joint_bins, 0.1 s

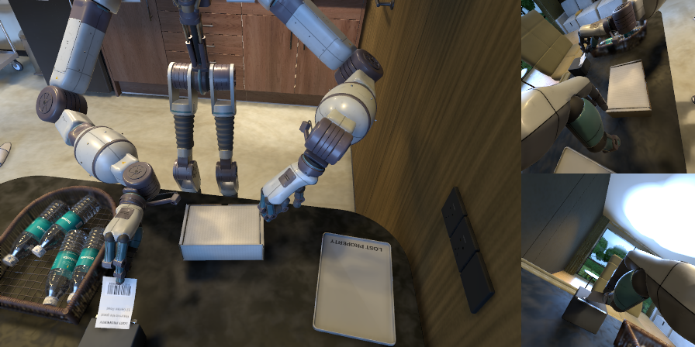R joints 51 23 -63 88 -39 -57 87, 842 -22 147, 72 -5 -69, 69 -5 72, 0, tips 21 50 152, 25 65 154, 9 56 78. L joints 42 51 -26 96 78 -80 -37, 633 353 168, -14 8 -99, -49 86 14, 42, tips 22 -15 153, 21 -102 155, 8 -54 93. Torso joints 538. Base. Camera 1261 336 910, -72 -5 -70, -7 100 0

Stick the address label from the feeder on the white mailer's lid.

127 129 128 138 129 122 123 1 128 128 128 128 128 128 128 128 128 128 128 128 128 128 128 128 92 128 128 128 128 128 128 128 128 128 128 128 128 128
